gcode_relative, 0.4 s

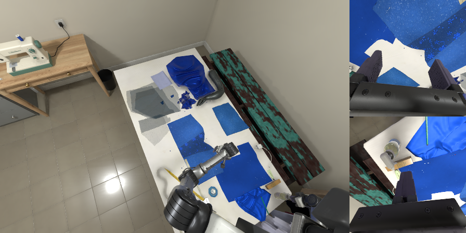R 446 -509 1037, 0 0 -100, -70 71 0, 0. L 454 66 1053, 0 0 -100, 0 100 0, 94. Base. Camera 88 350 2129, 37 14 -92, 51 -85 8

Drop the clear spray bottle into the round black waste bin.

T1 G91 G1 X6.7 Y-10.8 Z-4.9 A-0.1 B0.0 C3.0 S40.0
T2 G91 G1 X0.2 Y0.1 Z0.4
